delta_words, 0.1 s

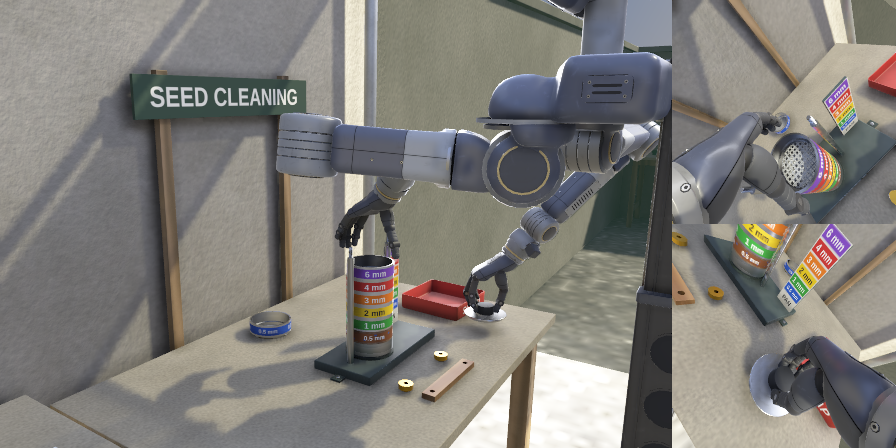R 370 503 1338, 0 100 -1, -98 0 17, 32, tips 15 24 124, 21 71 126, 4 71 125, -13 66 122, -27 67 109. L 78 312 1180, 0 100 0, 64 0 -77, 96, tips 15 19 120, 21 -112 120, 4 -113 122, -12 -113 118, -28 -111 98. Base. Camera 561, 0 21 98, 100 0 0

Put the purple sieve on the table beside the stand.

R right 1 down 7 away 1 tipaway 0 close 15t502526492i500485496m500491497r500501500l500500500 L right 0 tipaway 0t500500499i500500500m500500500r500501500l500501500
